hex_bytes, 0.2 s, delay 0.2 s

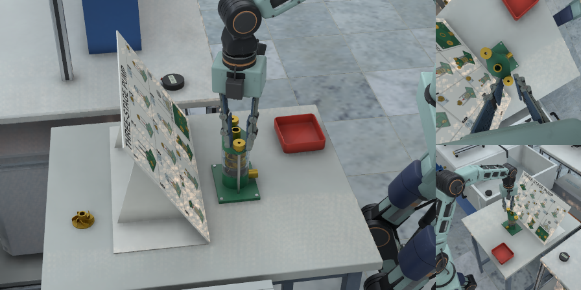R 39 900 1160, 1 100 0, 97 -1 -23, 30. Base. Camera 1059, 0 62 78, 100 0 0

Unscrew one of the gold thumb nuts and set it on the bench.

7FF80A80D7F57F9892E55800800800
